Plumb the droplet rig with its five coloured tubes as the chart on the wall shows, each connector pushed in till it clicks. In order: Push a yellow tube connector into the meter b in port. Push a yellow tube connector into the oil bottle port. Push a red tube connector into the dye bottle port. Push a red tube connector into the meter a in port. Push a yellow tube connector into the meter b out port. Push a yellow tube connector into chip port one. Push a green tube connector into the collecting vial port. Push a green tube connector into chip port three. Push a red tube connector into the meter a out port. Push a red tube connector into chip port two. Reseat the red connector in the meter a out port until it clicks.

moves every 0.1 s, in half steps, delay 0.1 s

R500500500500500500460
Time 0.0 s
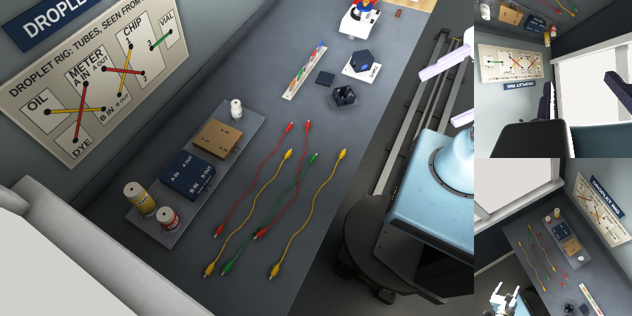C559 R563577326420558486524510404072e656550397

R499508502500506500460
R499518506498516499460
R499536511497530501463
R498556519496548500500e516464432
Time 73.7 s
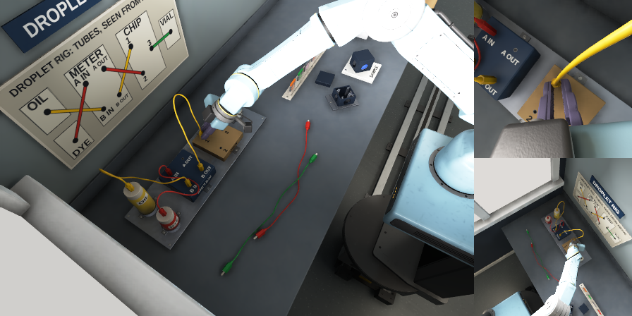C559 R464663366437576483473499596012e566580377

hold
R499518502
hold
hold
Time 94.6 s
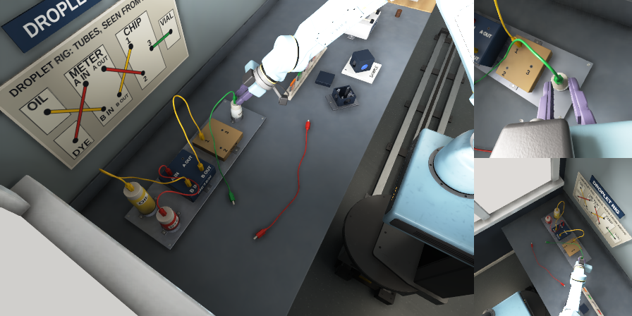C559 R491652389431572493491500600022e589563389

R536492457465514486500
R529502447456518482500
R520508448453520478500
R517510444452520475500
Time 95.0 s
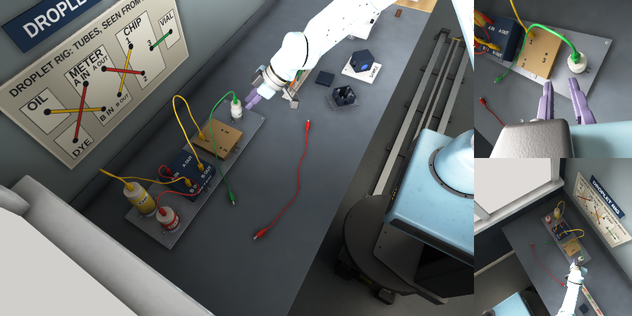C559 R498651381437575482501524597022e591558383

R511510443454520472500
R506514445455522468500
R501514441459520465500
R498512442461520464500
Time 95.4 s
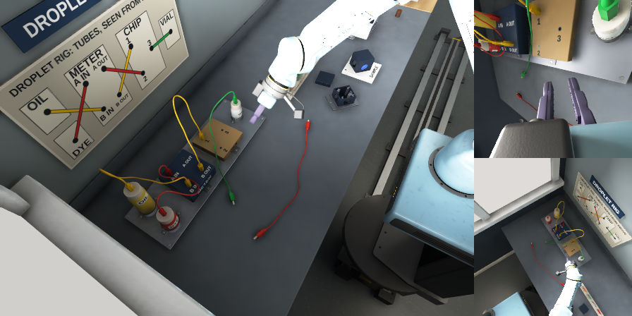C559 R500653369448578465524553581022e586558375

R493512444464520463500
R490512445468520461500
R485512442469522457500
R480512440472522456500
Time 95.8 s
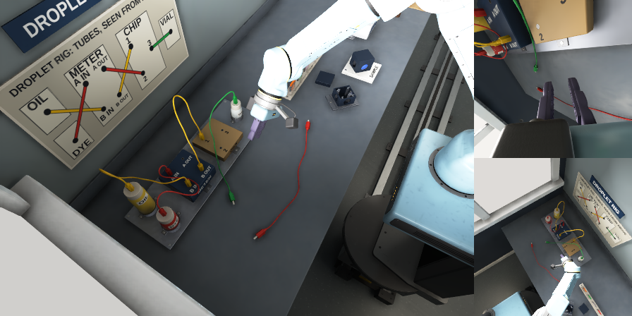C559 R499655356463579450552562560022e578561369

R475514440475522453500
R473512443478522452500
R469512444483524452500
R466514445486526449500
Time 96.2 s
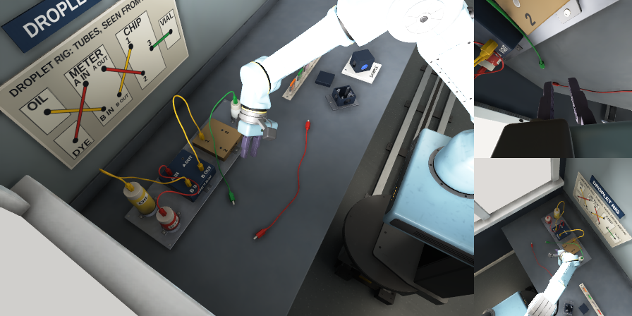C559 R494658344481578440579548538022e568569361

R464516446491526449500
R462518449494526451500
R464522454497524459500
R471524462497520468500
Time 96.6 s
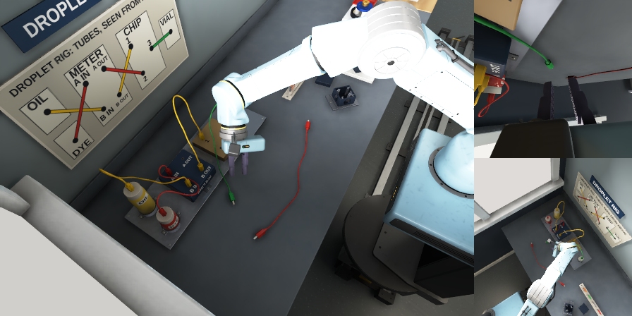C559 R486661332498577436597516518022e557581352

R482520476500512480500
R492514489500504491500
R497506496
hold
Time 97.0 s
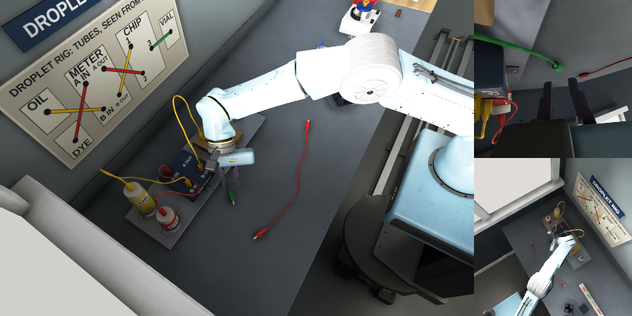C559 R482665326505577436600500508022e552590348

hold
R500500500
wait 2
R501510494500498500503
R501520489
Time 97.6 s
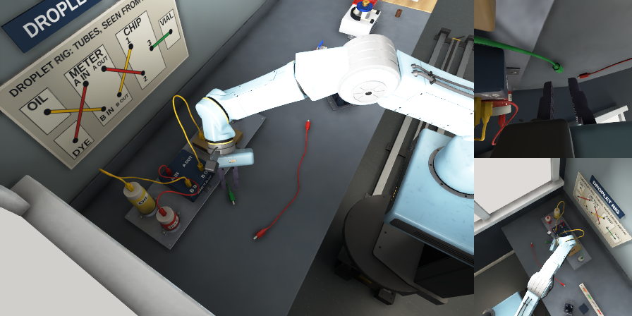C559 R482666326505576436600500508022e552591348

R500528485500498500500
R501530483500498500500
R500526487500498500500
R499514493
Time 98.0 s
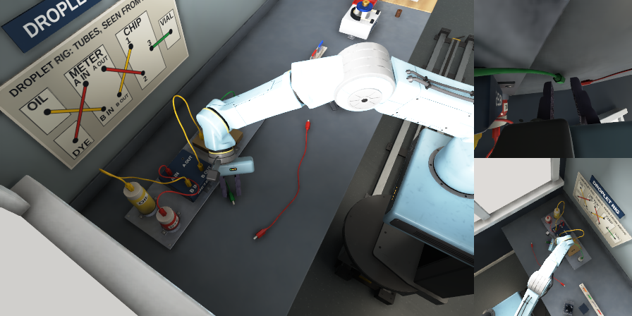C559 R482672323507576436600500510025e551593347

R501504498
hold
hold
R499500502500500500475
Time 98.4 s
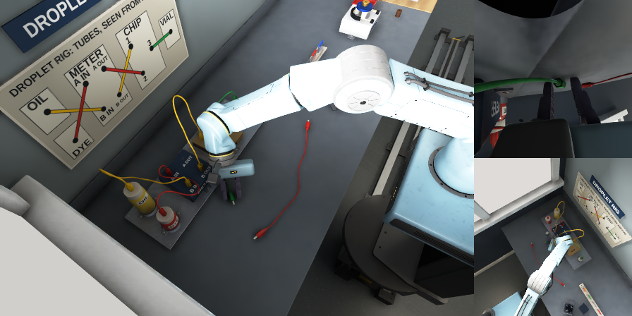C559 R482673322507576436599500510025e550594346

hold
hold
hold
hold
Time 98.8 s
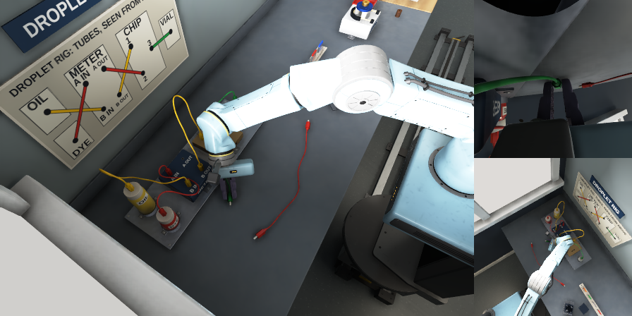C559 R482673323507576436599500510013e550595346

hold
hold
hold
R500492500505498503500
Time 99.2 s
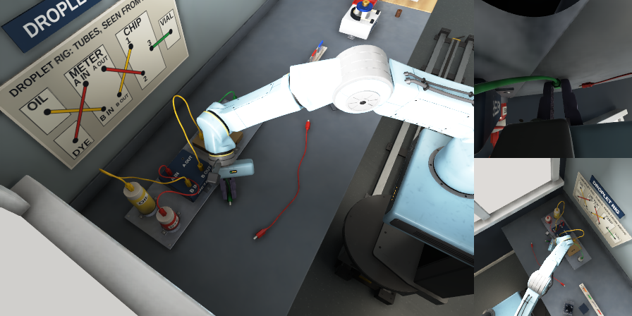C559 R482673323507576436599500510012e550595346

R498480504514496504500
R500468509528494506500
R499464517542492509500
R498462523552490511500
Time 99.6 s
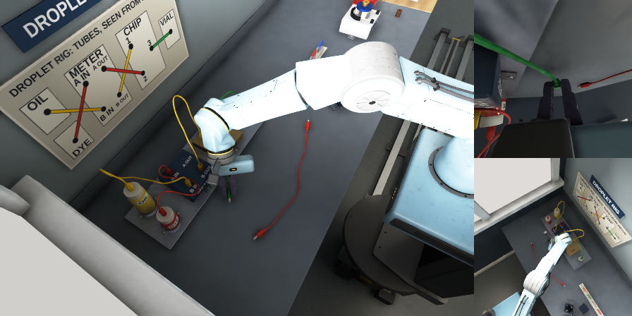C559 R482668324506585448599502514012e552590343

R496462531558490514500e528458425
R497466539559492516500
R497466540559492516500
R495468544556492517500
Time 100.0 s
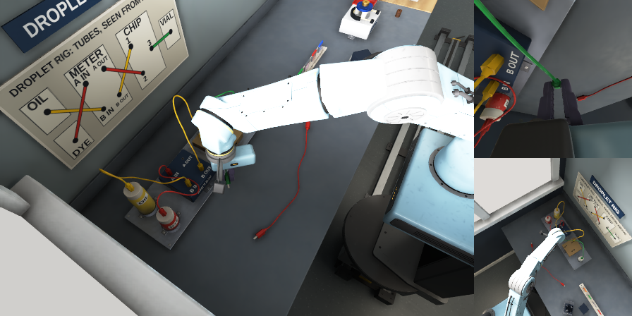C559 R481660331498599487597505522012e557581329

R494470546555490519500
R495468548554486521500
R495468553553484523500
R495468557551482524500
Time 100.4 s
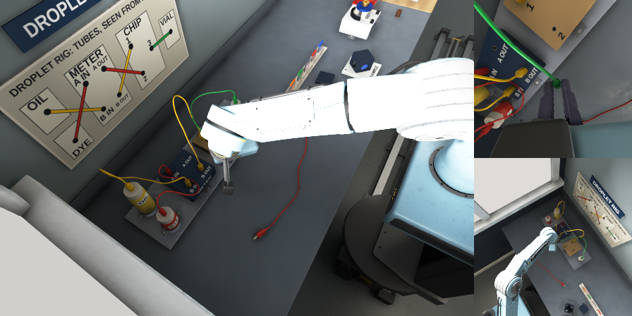C559 R480653341483595526594508534012e564577316

R494466559548478525500
R494464565545474526500
R492468574542468524500
R492480584536460521500
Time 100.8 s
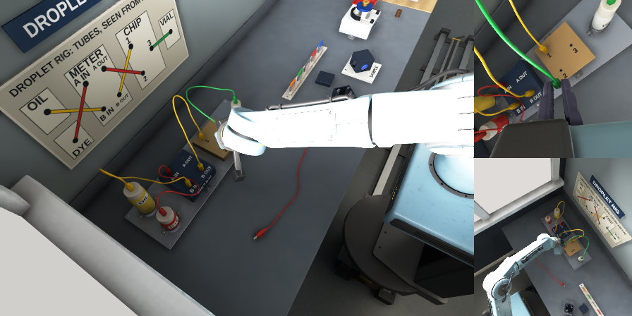C559 R479646354460577550584510553012e570573306

R492496587530456516500
R494528574521454507500
R497556554513454500500
R499562530507466494500
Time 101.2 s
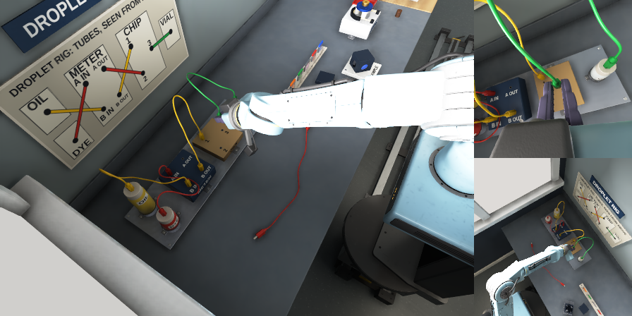C559 R477648371437563546562504579012e569571311

R500556513502478492500
R500540504499488493500
R501524503
R502508501
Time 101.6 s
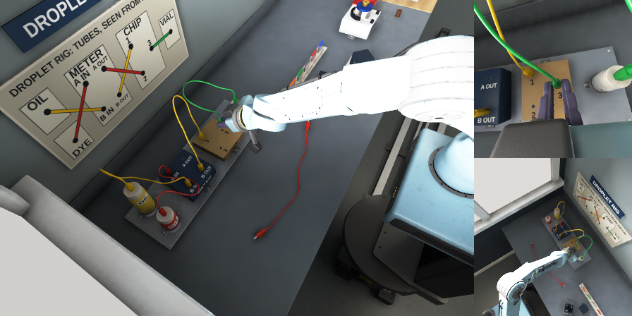C559 R477658374434565537549500587012e565572321

hold
hold
hold
hold
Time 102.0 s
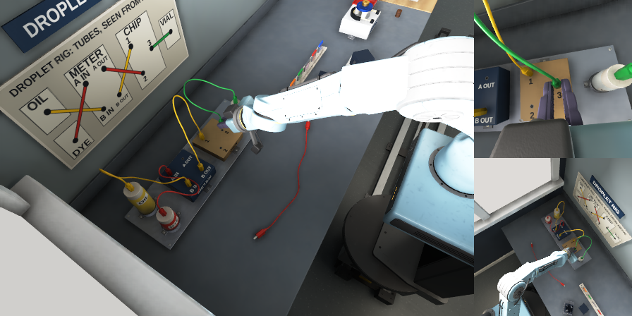C559 R477659374434565537549500587012e565573322

R500506500
R500514500
R500520500503500499500
R500522500
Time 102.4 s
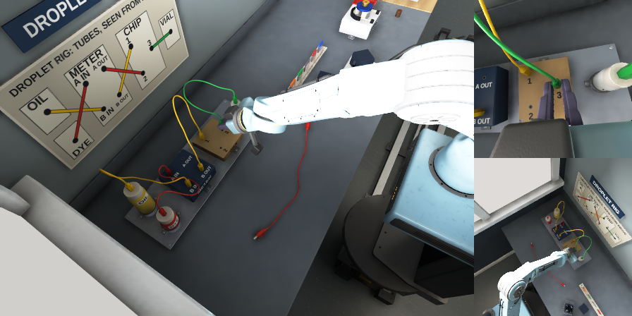C559 R477661374434565538550500587012e564574321

R500518500
R499516502
R499516502
hold
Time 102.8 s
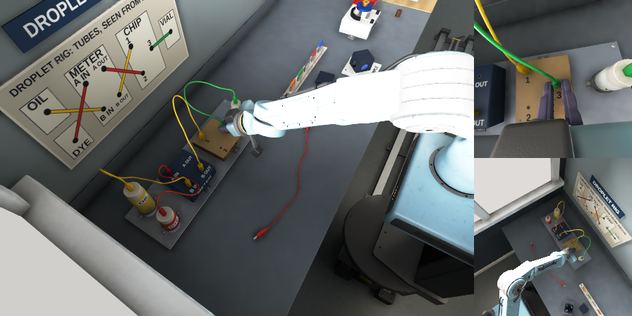C559 R477662373434564538549499587012e563576319

hold
R499524502497500496500
R499532502496500494500
R497540501495500491500
R497546501
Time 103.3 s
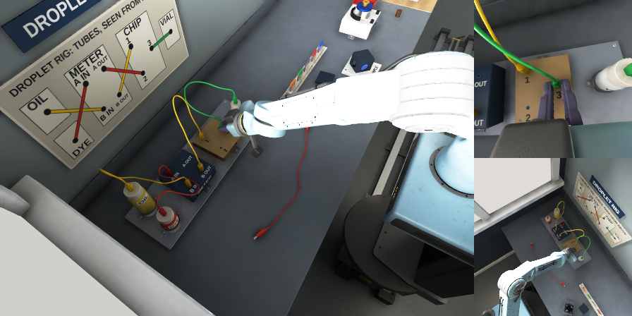C559 R477663373434565538549499587012e562577320

R499546502
R500542500
R502528501496502494500
R502510501499502497500
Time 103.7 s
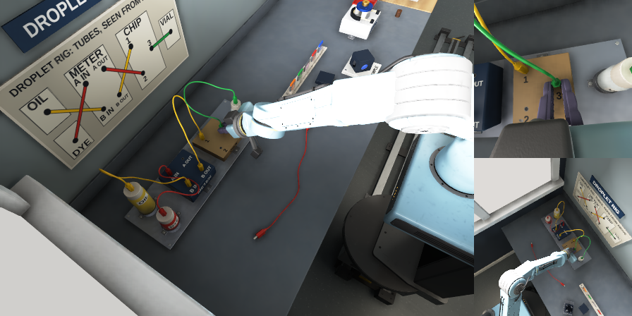C559 R477664373434565538549499587012e562578320

R502502501
R503496499
R503494499500500500500
R503494499500500500500
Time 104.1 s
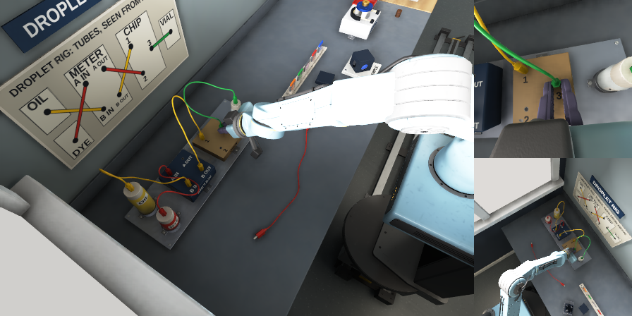C559 R477664373435565538550499587012e562577320

hold
hold
R501496498500500500510
hold
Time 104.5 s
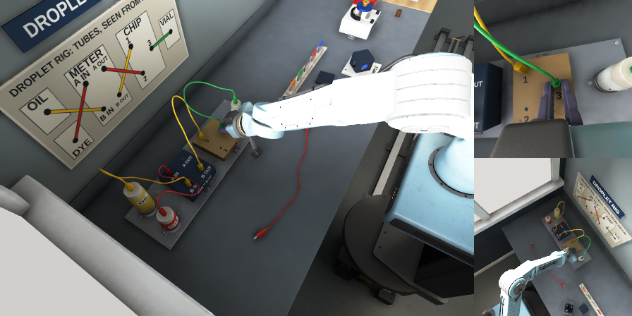C559 R477664373435565538550499587012e562577320

R499498497
R499500497
R504494495
R513482491499502502500
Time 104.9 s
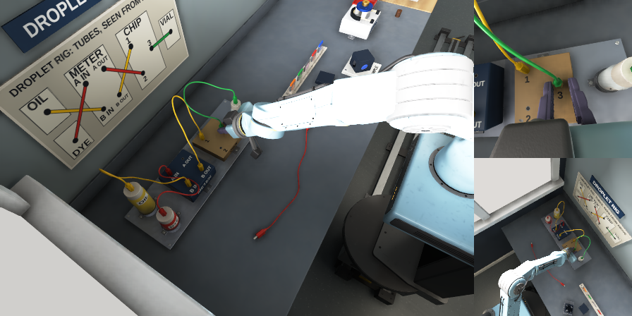C559 R477664373435565538550499587022e562577320

R525462481492508503500
R535444468484516506500
R538434465475526511500
R533440462470530512500
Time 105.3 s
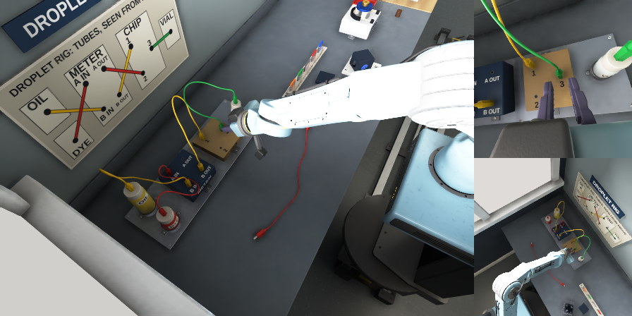C559 R482656369435566538555506583022e569570317

R526450464469528510500
R523456464469524510500
R523454460464524510500
R526452453458524509500
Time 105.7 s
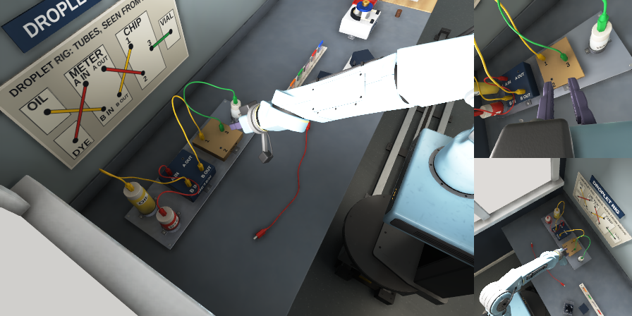C559 R488644361437569536569528566022e579559315

R530452446452524508500
R532456442448524507500
R530462435446522506500
R529470429445520505500
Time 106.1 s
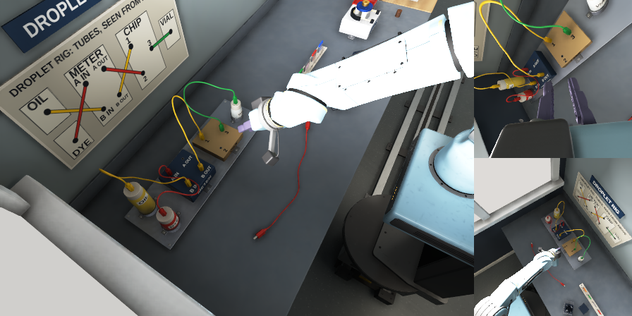C559 R494634349438575523577551538022e591549321

R527484429445516501500
R527494429444514498500
R523506436448512498500
R519514440452512495500
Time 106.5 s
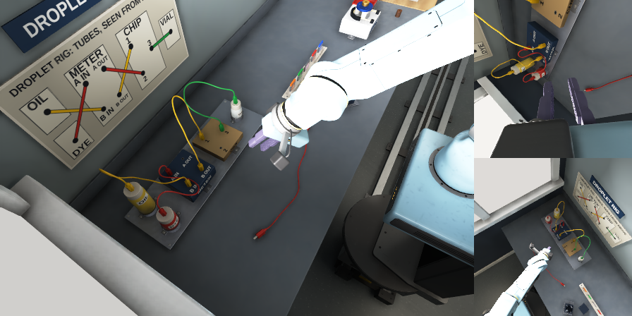C559 R501630334439579499579561504022e599543331

R514520447457510493500
R511526452460510492500
R510530460463510494500
R508532464466510493500
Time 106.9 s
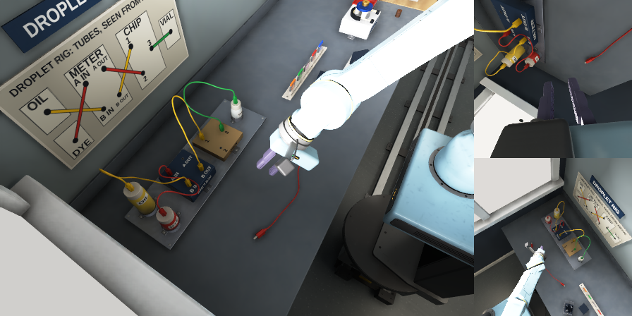C559 R504634322441578478580555477022e598543342

R506534468466512493500
R506536468467512491500
R506538472467514491500e454556609
R505546469464518492500e442580619
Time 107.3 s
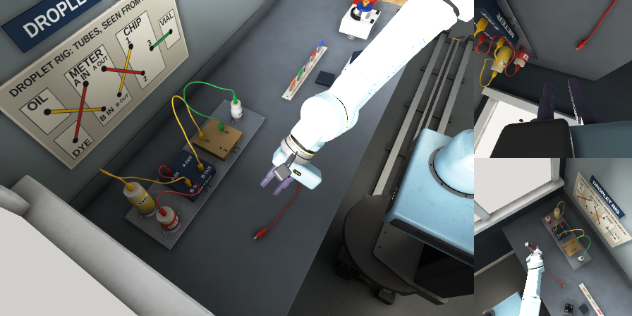C559 R506641315443574464580541457022e591549359

R501552470462520491500
R500556467460522490500e435612597
R499562469460526490500e433622581
R496566471462528491500e436622561
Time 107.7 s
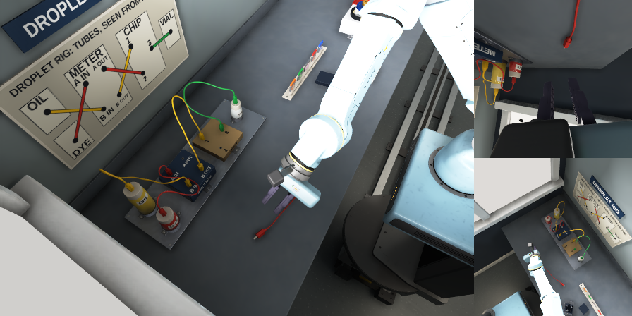C559 R507652308441566454574521436022e578569383

R494560480472524494500e449604538
R496548485480518495500
R497530492
R497518496496502498500
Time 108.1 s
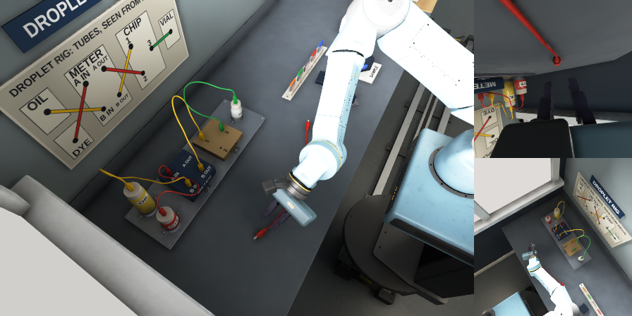C559 R505664303436559451562502421022e567592392

R499508497
R500502500501500498500
R500500500
hold
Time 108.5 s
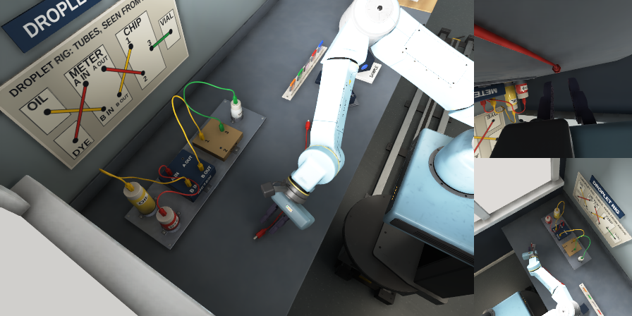C559 R505667302436559451561500421022e565595393

hold
hold
R495506497
R490514493
R485522489500502500500
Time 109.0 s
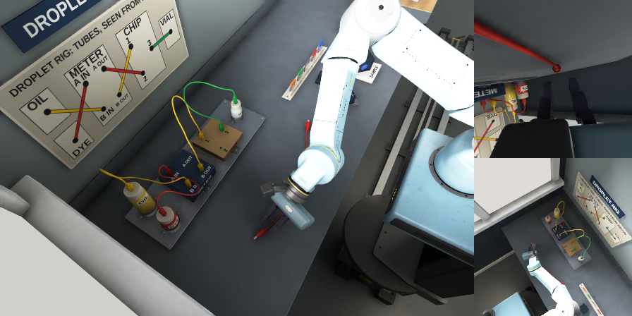C559 R505667302436559451561500421022e565595392

R484526486
R487520490
R494510495
hold
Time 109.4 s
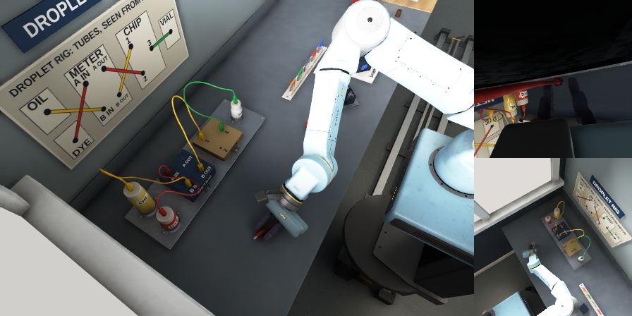C559 R501672300435559451560500420022e561600390

R500502500
R500500500500500500478
hold
hold
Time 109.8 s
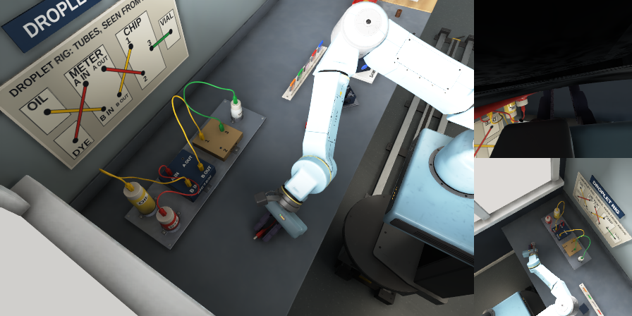C559 R501672300435559451560500420022e561600390

hold
hold
hold
hold
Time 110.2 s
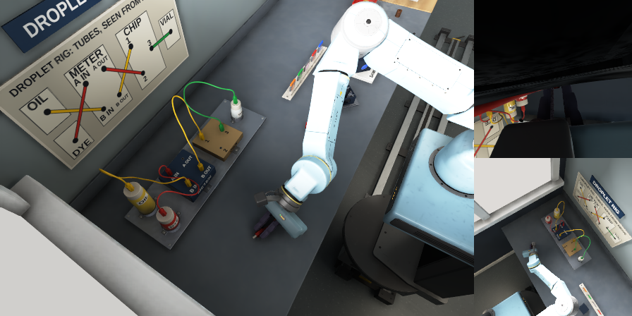C559 R501672300435559451560500420012e561600390

hold
R503490504503496504500
R506476507505492509500
R513458519512480517500
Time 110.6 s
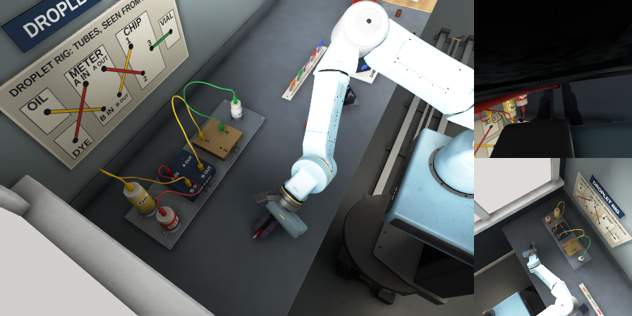C559 R502671300435559451561501421012e561599390

R516446532519470525500
R515442544526464530500
R509450551530464530500
R501456555534466531500
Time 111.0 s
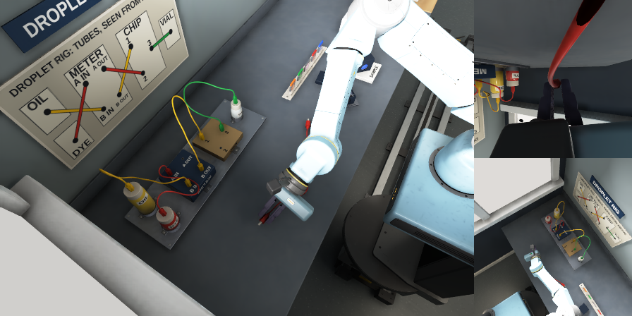C559 R504661306436555446573523436012e570589395

R489462557536466532500
R477470553537466530500
R469474552537466529500
R465478546540468528500
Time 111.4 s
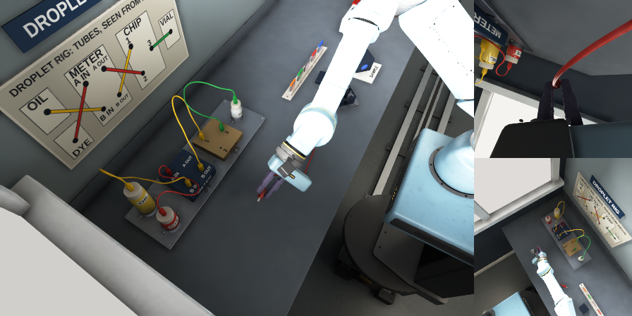C559 R503652318438554444577554466012e580579398

R459482545543468527500
R455486539544468525500
R454490536542468524500
R455492530543468522500
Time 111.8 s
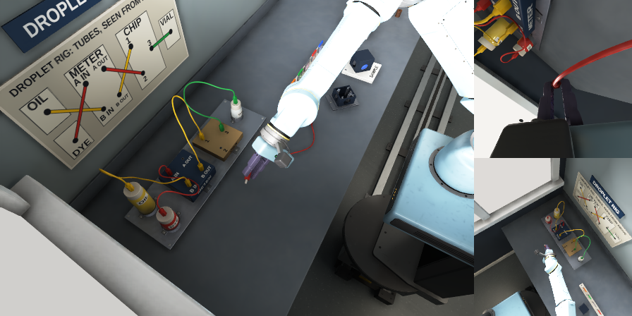C559 R494649328440559447568573504012e581574395

R453494529544470518500
R452494526547472518500
R450496527547472518500
R448498526548470516500
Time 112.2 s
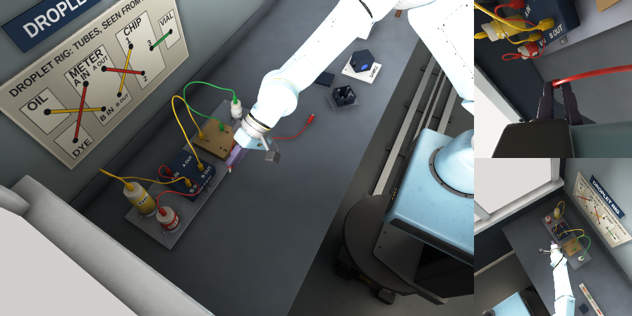C559 R484647334442567454551574544012e578572388

R446500526551472515500
R445502523551474513500
R446504521552476511500
R443508522553476509500
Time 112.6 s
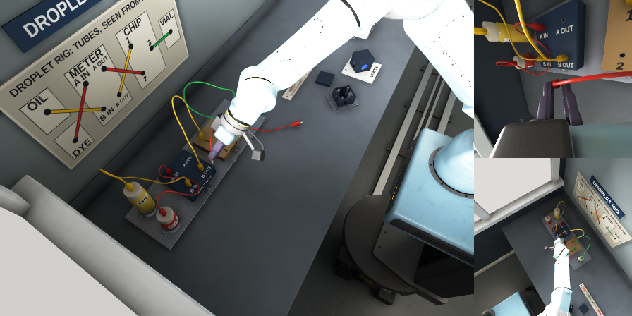C559 R473647340443576468531556577012e572572378

R444510520554476508500e464522446
R445514518552480507500
R445520518550482506500
R449526514540486503500
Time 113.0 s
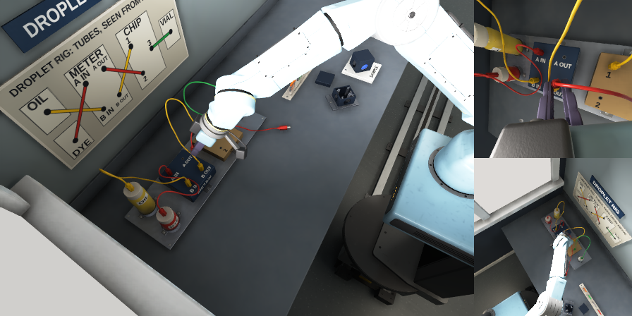C559 R461649345442581489512522597012e564576366

R461530513528492502500
R477524507
R488516501504500502500
R496508500
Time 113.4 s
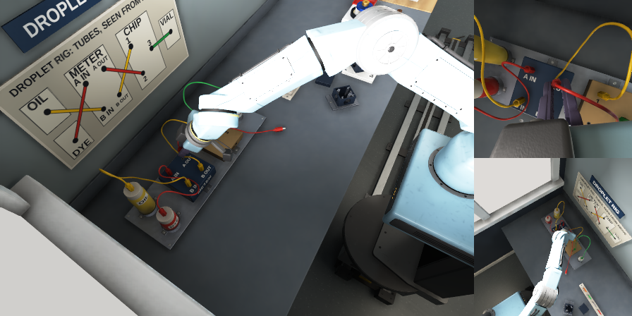C559 R452655347441581503505500600012e557583359

R500504500500500500500
hold
hold
R500502500
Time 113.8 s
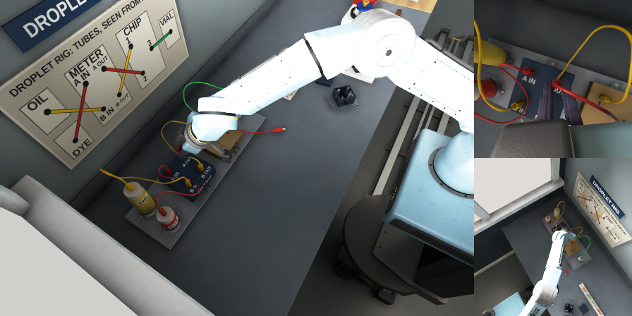C559 R452656347441581503505500600012e557584358

hold
hold
hold
R509498500
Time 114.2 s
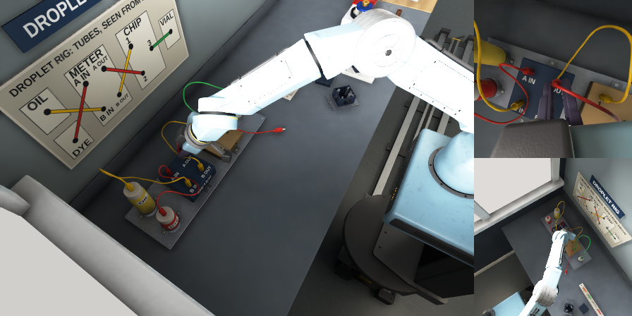C559 R452656347441581503505500600012e557584358

R518496500
R527494499
R532498497
R523508498
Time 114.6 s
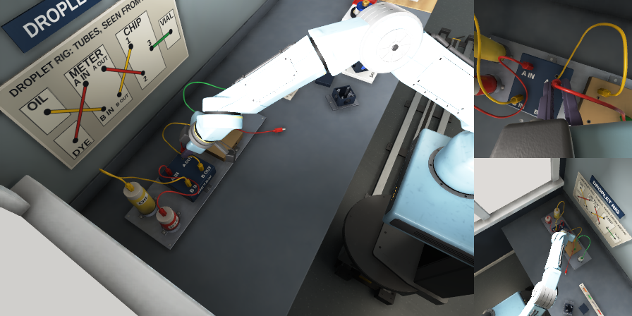C559 R455655347441581503505500600012e559581358

R507516499
R493518501
R482508500
R476504500
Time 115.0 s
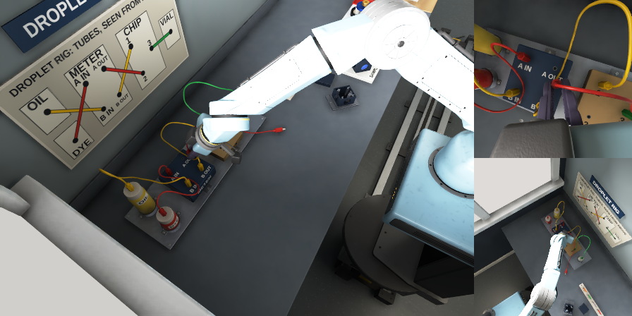C559 R458658347441581503505500600012e560579358

R476502500
R480500500
R487500500
R493502501
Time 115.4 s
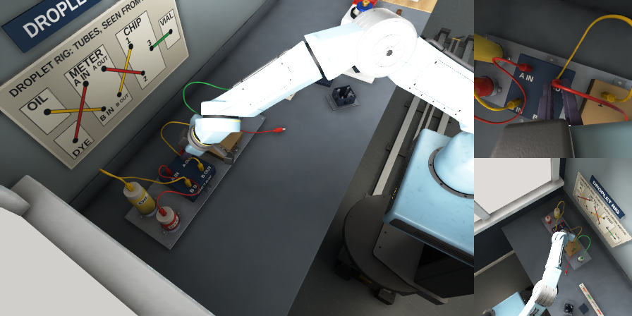C559 R453658347441581503505500600012e557584358

R497500501
hold
hold
R498502499
R498506499503500499500
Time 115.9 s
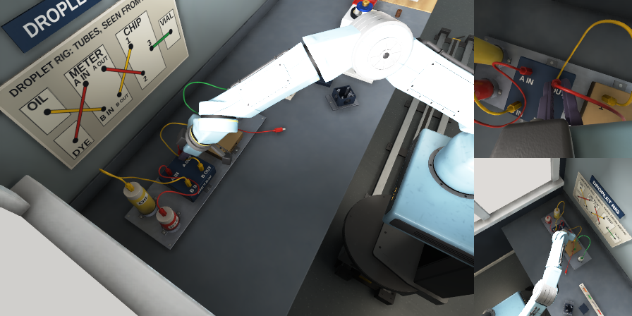C559 R452658347441581503505500600012e556585358

R500512500
R500516500
R500518500
R500520500
